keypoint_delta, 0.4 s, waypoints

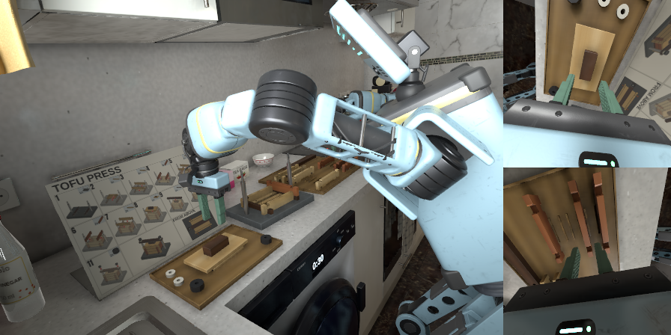R 350 374 1324, 0 100 -1, 75 -1 -66, 28. L -139 341 720, 0 100 -1, -79 1 61, 46. Base. Camera 459, -3 29 96, 99 11 0

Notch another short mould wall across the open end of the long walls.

R500544499 B500500500
